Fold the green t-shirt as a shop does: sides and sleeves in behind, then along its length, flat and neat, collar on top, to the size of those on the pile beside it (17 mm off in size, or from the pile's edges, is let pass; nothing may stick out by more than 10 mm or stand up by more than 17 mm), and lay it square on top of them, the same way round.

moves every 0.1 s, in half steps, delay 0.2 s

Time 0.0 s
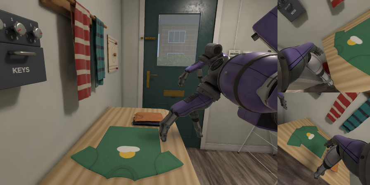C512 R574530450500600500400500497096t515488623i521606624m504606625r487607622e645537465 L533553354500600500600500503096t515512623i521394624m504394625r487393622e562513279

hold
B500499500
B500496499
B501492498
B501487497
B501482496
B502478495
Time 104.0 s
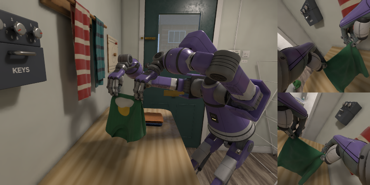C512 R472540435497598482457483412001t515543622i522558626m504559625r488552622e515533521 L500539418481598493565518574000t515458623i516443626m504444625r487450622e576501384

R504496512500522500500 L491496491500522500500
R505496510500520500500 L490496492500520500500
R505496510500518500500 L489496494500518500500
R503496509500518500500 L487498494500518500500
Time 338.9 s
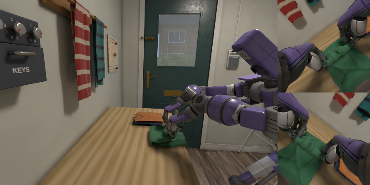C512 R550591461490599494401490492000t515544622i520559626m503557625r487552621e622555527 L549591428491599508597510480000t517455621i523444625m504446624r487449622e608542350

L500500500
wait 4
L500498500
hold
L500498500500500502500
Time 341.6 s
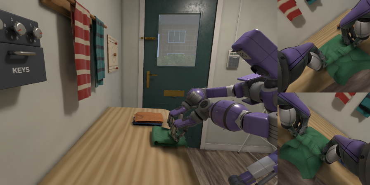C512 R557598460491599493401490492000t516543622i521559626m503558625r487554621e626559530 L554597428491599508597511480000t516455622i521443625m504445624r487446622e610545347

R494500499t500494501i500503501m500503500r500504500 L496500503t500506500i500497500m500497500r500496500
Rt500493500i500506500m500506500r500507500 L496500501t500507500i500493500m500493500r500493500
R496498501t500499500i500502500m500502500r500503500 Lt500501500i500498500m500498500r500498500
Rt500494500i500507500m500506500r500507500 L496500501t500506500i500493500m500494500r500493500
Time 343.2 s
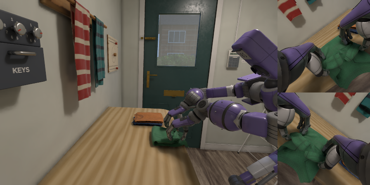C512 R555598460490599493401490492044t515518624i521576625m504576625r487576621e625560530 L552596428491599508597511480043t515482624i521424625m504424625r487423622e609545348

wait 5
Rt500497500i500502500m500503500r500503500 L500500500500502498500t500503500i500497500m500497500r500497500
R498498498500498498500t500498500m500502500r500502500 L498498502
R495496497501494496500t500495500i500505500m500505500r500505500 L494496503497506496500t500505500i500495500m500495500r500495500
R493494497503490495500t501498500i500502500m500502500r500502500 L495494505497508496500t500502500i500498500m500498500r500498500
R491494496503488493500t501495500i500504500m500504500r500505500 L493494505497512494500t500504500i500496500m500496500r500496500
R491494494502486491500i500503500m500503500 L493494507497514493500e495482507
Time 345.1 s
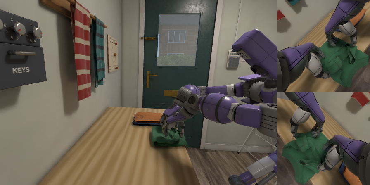C512 R551595458506600498405505468058t515510624i521583625m504583625r487584621e619554524 L549594431505600501590496456058t515490624i521417625m504417625r487416622e606540354

R501504496 L500504502
R504508497500498500500 L504510501
R508514498 L510516500
R513516502 L514516499
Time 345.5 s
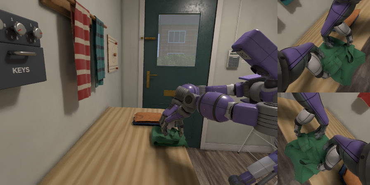C512 R551595457510600500408509462058t515510624i521583625m504583625r487584621e618553522 L549594432509600499587492451058t515490624i521417625m504417625r487416622e605540356

R518510501 L516510499
R522504498 L520504498
R524502497 L524502497
R524502499 L526502497
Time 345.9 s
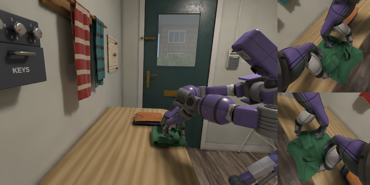C512 R553598457509600500408508462058t515510624i521583625m504583625r487584621e619555524 L552596432509600499587492451058t515490624i521417625m504417625r487416622e606541355

R524502499 L526502499
R524502499 L524502497
R522502498 L522502498
R520502498 L520502498e504494491
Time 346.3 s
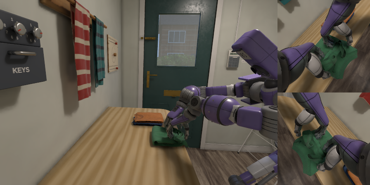C512 R558598456509600500408508462058t515510624i521583625m504583625r487584621e621555526 L557597432509600499587492451058t515490624i521417625m504417625r487416622e607541352

R518502499 L518502501e502492498
R516502499 L514502499
R514502499 L512502500
R512504500 L510502498
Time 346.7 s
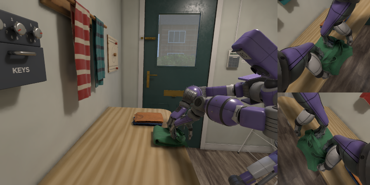C512 R563599456509600500408508462058t515510624i521583625m504583625r487584621e623556528 L561597431509600499587492451058t515490624i521417625m504417625r487416622e608541350

L508500498
R504500499 L504500499
hold
hold
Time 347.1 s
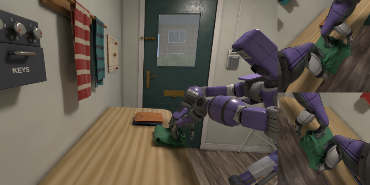C512 R565599456509600500408508462058t515510624i521583625m504583625r487584621e623556529 L563598431509600499587492451058t515490624i521417625m504417625r487416622e608541349

hold
hold
hold
hold
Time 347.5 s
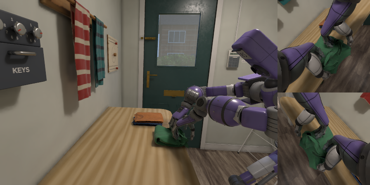C512 R565599456509600500408509462058t515510624i521583625m504583625r487584621e624556529 L564598431509600499587492451058t515490624i521417625m504417625r487416622e608541349

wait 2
R498500500
L498500500
R494500501 L494500501
R490500502 L492500502
R488500500 L488500500
R486498501 L486500501
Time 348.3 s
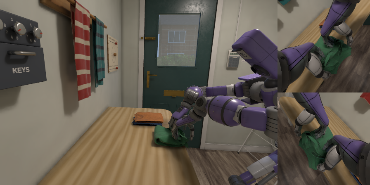C512 R564599456509600500408509462058t515510624i521583625m504583625r487584621e623556529 L563598431509600499587492451058t515490624i521417625m504417625r487416622e608541349

R484498501 L482498501
R480498502 L480498502
R478500500 L480498502
R478498500 L478500500
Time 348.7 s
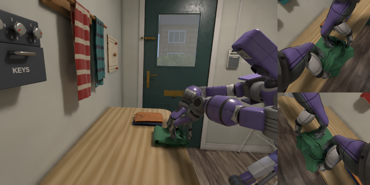C512 R561599456510600500408509462058t515510624i521583625m504583625r487584621e622556527 L560597431509600499587492451058t515490624i521417625m504417625r487416622e608541351

R476498501e490490490 L474500501
R474498503 L474498501
R476498503 L478498502
R480496502 L482496501
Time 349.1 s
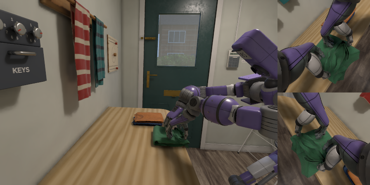C512 R556598456510600500408509462058t515510624i521583625m504583625r487584621e621555525 L555597432509600499587491451058t515490624i521417625m504417625r487416622e607541353

R486494501 L486494501
R492490500 L490488500
R494484501 L492484502
R496482501 L496482501
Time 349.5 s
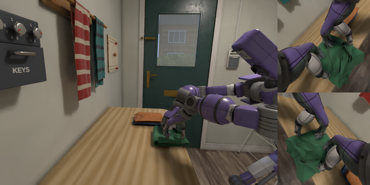C512 R553598457510600500408509462058t515510624i521583625m504583625r487584621e619554523 L551596432509600499587492451058t515490624i521417625m504417625r487416622e606541355

R496484501 L498484500
R498486500 L498486498
R500490500 L498490500
R500492498 L500492500
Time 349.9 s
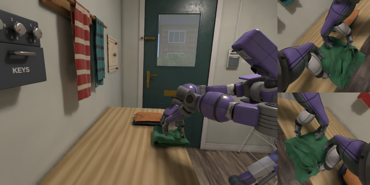C512 R552594457509600500408509462058t515510624i521583625m504583625r487584621e619553523 L550593432509600499587492451058t515490624i521417625m504417625r487416622e605540355

Le500490500
hold
hold
hold
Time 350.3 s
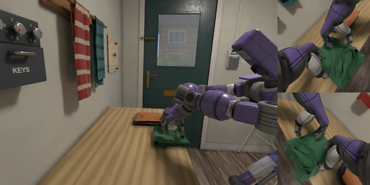C512 R552593457509600500408509462058t515510624i521583625m504583625r487584621e618552523 L550591432509600499587492451058t515490624i521417625m504417625r487416622e605538355

R502500502500502500500t500501500i500499500m500499500r500499500 L502500502
R506500501500502502500 L506500501
R513500502499504504500 L512502500
R516500501499506504500 L518502499
R521500502499508504500 L524502499500500502500
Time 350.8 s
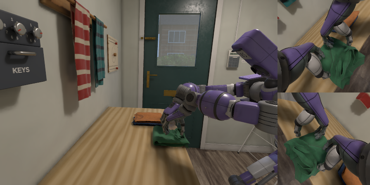C512 R552593457509600500408508463057t515511624i521583625m504583625r487583621e619552523 L551591432509600499587492451058t515490624i521417625m504417625r487416622e606538355

R525500501497510507500 L528502499502500502500
R529500503498512509500 L530504498502498502500
R529498503498512511500 L531504500
R529500503498512511500 L531504500500500502500
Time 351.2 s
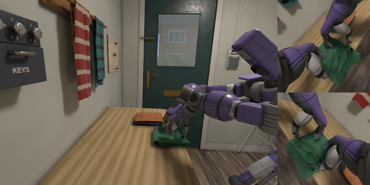C512 R556593457505600498405504468056t515511624i521583625m504583625r487583621e621553527 L555592432508600499587493451058t515490624i521417625m504417625r487416622e607538352

R525500501496512509500 L528504499500500502500
R520500500496510511500e513502516 L524506497
R516502501498510511500 L520506498
R511506502498508511500 L516506501
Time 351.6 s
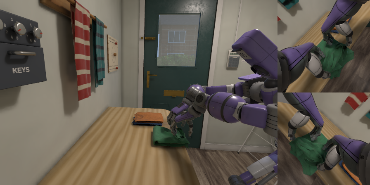C512 R562592457497600496403496477056t515511624i521583625m504583625r487583621e624555531 L562592432506600500587495451058t515490624i521417625m504417625r487416622e608539349

R507512503498508511500 L510506500
R506516501498506509500 L506506499500500500500
R506518501498506509500 L504506499
R504520501500504508500 L504506499
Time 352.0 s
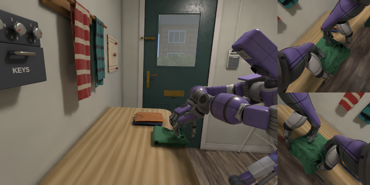C512 R564594458488599494402487483056t515511624i521582625m504583625r487583621e627557533 L565594431506600500587495452058t515490624i521417625m504417625r487416622e609540348

R502520502500504508500
R502518500499502506500 L502504500
R502514500499502504500
R500510502 L500502500
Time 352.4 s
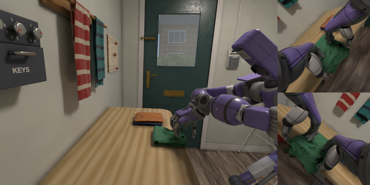C512 R565598458482598494403481487056t515511624i521582625m504583625r487583621e629560533 L566595431506600500587495452058t515490624i521417625m504417625r487416622e609540348

R500506502500500502500t500503500i500497500m500497500r500497500 L500502500
R498504500i500498500m500499500r500496500
R498500500500500502500t500512499i500494500m500497500r500494500
Rt500504500i500496500m500496500 L500502500
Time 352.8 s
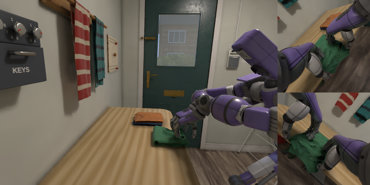C512 R565600458479598494403479488055t515512624i521582625m504582625r487582621e629562534 L566595431506600500587495452058t515490624i521417625m504417625r487416622e609541348

R498498500t500504500i500495500m500492500r500495500
R496500499t500503500i500495500m500495500r500495500 L500504500
R496498499i500495500m500495500r500495500
R498498500498500502500t500503500i500495500m500495500r500495500 L500504500
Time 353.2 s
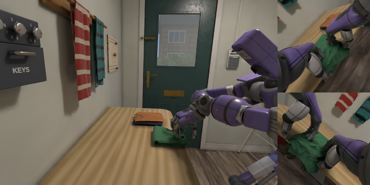C512 R564600458479597494403478488043t515519624i521576625m504577625r487576621e630562534 L566596431506600500587495452058t515490624i521417625m504417625r487416622e609541348

R498498500t500505500i500495500m500493500r500495500 L502504500
R498500500t500505500i500495500r500495500 L502506502e500496500
R496498499t500506500i500495500m500495500r500495500 L502506500
Ri500495500m500495500r500495500 L500504500
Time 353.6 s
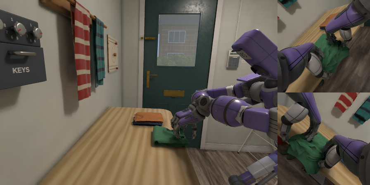C512 R564599458478597493403477488032t515523624i521570625m504569625r487570621e630562534 L566596431506600500587495452058t515490624i521417625m504417625r487416622e609541348

R498500500500500502500t499506500i500495500m500495500r500495500 L500504500
R498498500t499504500i500495500m500495500r500495500 L500504500
R498498500t500504500i500495500m500495500r500495500 L502504500
Rt500504500i500495500m500495500r500495500 L502504500
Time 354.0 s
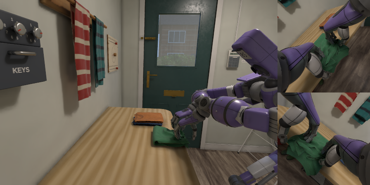C512 R563599458477597493404476488019t515529624i521563625m504563625r487563622e629562533 L566598431506600500587495452058t515490624i521417625m504417625r487416622e609541348

Rt500504500i500495500m500495500r500495500
Rt500504500i500495500m500495500r500495500 L500502500
Rt500505500i500494500m500494500r500495500
Rt500505500i500494500m500494500r500495500
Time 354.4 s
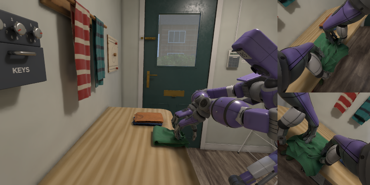C512 R563599458477597493404476488008t515534624i521557626m504557626r487557622e629562533 L566598431506600500587495452058t515490624i521417625m504417625r487416622e609541348

Rt500505500i500494499m500494499r500494500
Rt500507499i500493498m500494499r501495500
Rt500508498i499495498m500497498
Rt502519494i498489496m501494497
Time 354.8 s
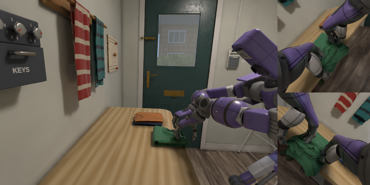C512 R563599458477597493404476488001t515536626i521552626m504552627r487550622e629562533 L566598431506600500587495452058t515490624i521417625m504417625r487416622e609542348

Rt503529488i498484493m501491495r500499500
Rt504533484i498480491m501489494
hold
hold
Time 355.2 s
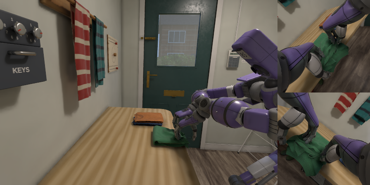C512 R563599458477597493404476488000t514538625i520550626m504551626r488547622e629562533 L566598431506600500587495452058t515490624i521417625m504417625r487416622e609542348

hold
hold
hold
hold
hold
hold
hold
hold
hold
hold
hold
hold
hold
hold
hold
hold
hold
hold
hold
hold
hold
hold
hold
hold
hold
hold
hold
hold
hold
hold
hold
hold
hold
hold
hold
hold
hold
hold
hold
hold
hold
hold
hold
hold
hold
Rt504532485
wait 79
R500498500500500502500
R502496502 L504500499
R507494503498500502500 L506500499
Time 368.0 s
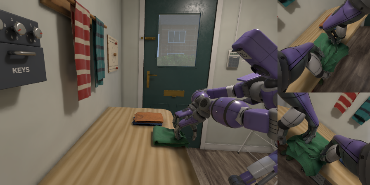C512 R563599458477597493404476488000t514539625i522550625m504550626r488547622e629562533 L566598431506600500587495452058t515490624i521417625m504417625r487416622e609542348

R507494503499500504500 L506500499
R509494502499500506500 L506500501
R511492502499500506500 L508502500
R511492502500500508500 L510502498
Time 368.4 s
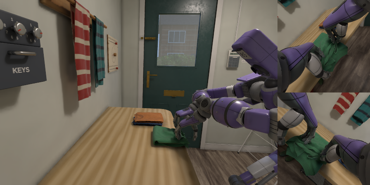C512 R564598458474596493404473488000t514539625i522550625m504550626r488547622e630562534 L568598431506600500587495452058t515490624i521417625m504417625r487416622e610542347

R511494502500500510500 L512500498
R513496504498500513500 L512500498
R515500503498500513500 L512500500
R515502503498500513500e514506511 L512502500
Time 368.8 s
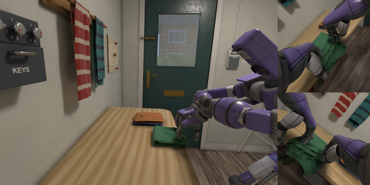C512 R566596459467594493406467488000t514539625i522550625m504550626r488547622e632563536 L570599431506600500587495452058t515490624i521417625m504417625r487416622e610542346

R515504503499500515500 L512502500
R517506503497500517500 L512502498
R517510503497500517500 L510502498
R515510503497500517500 L510502498
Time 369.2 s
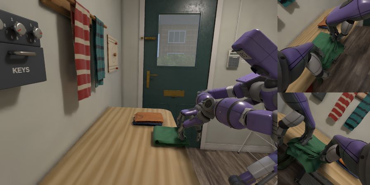C512 R569596459458590491410457488000t514539625i522550625m504550626r488547622e636565538 L572599431506600500587495452058t515490624i521417625m504417625r487416622e610542346

R513510502499500515500 L510502498
R512510500498500513500 L508502498
R510510500498500513500 L506502499
R509510502498500511500 L506502501
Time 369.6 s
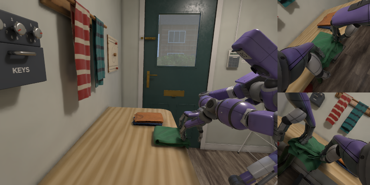C512 R571598460448585490416447489000t514539625i522550625m504550626r488547622e640569540 L574599430506600500587495452058t515490624i521417625m504417625r487416622e611543345

R505508503499500506500
R502504502501500504500 L502500500
R502502500500500502500
hold
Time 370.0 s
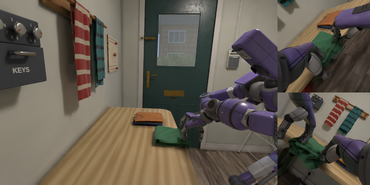C512 R573599460443581489419442490000t514539625i522550625m504550626r488547622e643572541 L575600430506600500587495452058t515490624i521417625m504417625r487416622e611543345

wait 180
Lt500499500i500501500m500501500r500501500
hold
L500498500502498502500t500498500r500502500
L500498500503498504500t500499500r500501500
L502496500503498506500t500499500r500502500
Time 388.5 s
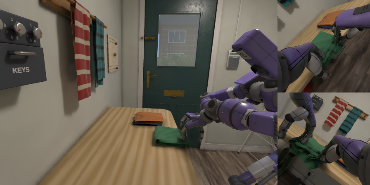C512 R573600460442581489420441489000t514540625i522550625m504550626r488547622e644573540 L575600430506600501587495452056t515489624i521418625m504417625r487417622e611543344

L502496500503498507500i500501500m500501500r500501500
L502494500503498507500i500501500
L502496500504498509500t500495500i500503500m500502500r500505500
L502498500507496513500t500499500i500501500m501500500r500501500e506502491
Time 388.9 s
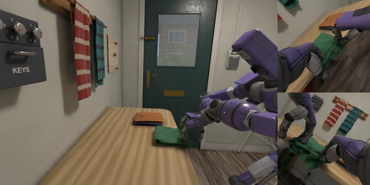C512 R573600460442581489420441489000t514540625i522550625m504550626r488547622e644573540 L575599430502600503588500453055t515488624i521418625m504418625r487419622e612543343

L502498500509494515500m500501500r500499500
L502500498510494519500t500501500m500501500r500498500
L501504496510494520500
L501506496510494522500t500499500i500501500r500501500
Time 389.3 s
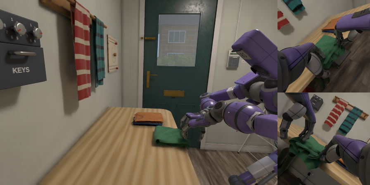C512 R573600460442581489420441489000t514540625i522550625m504550626r488547622e644573541 L575598431492599508589511456052t515486624i521420625m504419625r487420622e613544341

L501506496511494524500m500501500
L501508496514492528500
L501510496514492530500i500501500
L499510496514492530500r500501500
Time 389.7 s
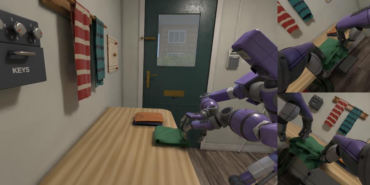C512 R573600460442581489420441489000t514540625i522550625m504550626r488547622e644573541 L575599430474596515588529462051t515486624i521420625m504420625r487420622e617550338

L500512498514492530500i500501500m500501500e518542497
L498512498512492530500
L498510498512492532500t500495500i500503500m500502500
L496512499510492533500t500498500i500501500m500501500r500501500
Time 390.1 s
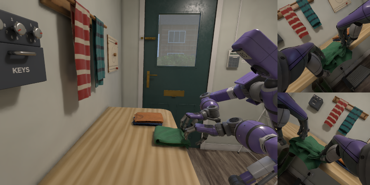C512 R573600460442581489420441489000t514540625i522550625m504550626r488547622e644573541 L574601429454586522581551471050t515486624i521421625m504421625r487421622e621560336

L496512499510490533500t500496500i500502500m500502500
L494512499508490533500t500501500i501500500m500501500
L494510501508492531500i501500500e505536517
L496510501508494529500t500501500i500501500r500501500
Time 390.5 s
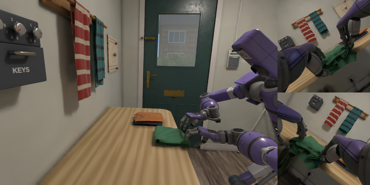C512 R573600460442581489420441489000t514540625i522550625m504550626r488547622e644572540 L573602429434571525569570481044t515482624i521423625m504423625r487422622e624570338

L496510501506494523500i499500500
L496510501503496516500i499501500r500501500
L498508500502498510500
L500508500502498508500r500501500
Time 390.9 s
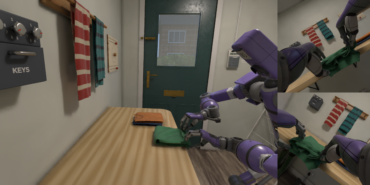C512 R573600460442581489420441489000t514540625i522550625m504550626r488547622e644573540 L571604429421556524555583488045t515483624i521423625m504423625r487422622e626577341

L500508500t500495500i500503500m500502500
L500506500500500502500t500498500i500501500r500501500
L498504498t500497500i500502500
L498504498500500502500t500501500i501500500r500501500
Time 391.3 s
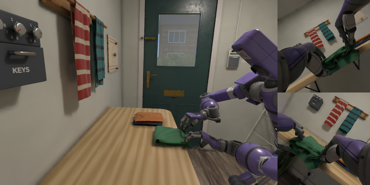C512 R573600460442581489420441489000t514540625i522550625m504550626r488547622e644573540 L571605429418552524551585489041t515481624i521425625m504424625r487423622e626579342

L500502500
L500502500i500499500
L500502500
Li500501500r500502500
